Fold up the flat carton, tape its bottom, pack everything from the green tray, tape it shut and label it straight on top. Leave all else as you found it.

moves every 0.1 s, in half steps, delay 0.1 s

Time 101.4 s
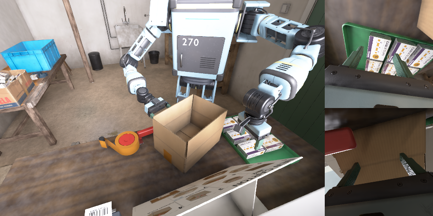C537 R507622395566520428574500567101e443588503 L591624358520598506471500596075e636536395

L515548503
L515556505
L511550504498500502500
L509552504e495522503
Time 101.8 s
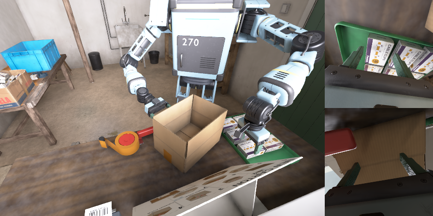C537 R507622395566520428574500567101e443588503 L594635359520598506471500596075e636542396

L511550504500500500480
L506530501
hold
L500502500
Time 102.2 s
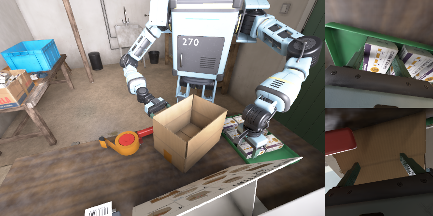C537 R507622395566520428574500567101e443588503 L596641359520598506470500596065e634545396

L500496500
L498464500
L493424497498506500500
L480398490494532501500
L467394488494560501500e511434496
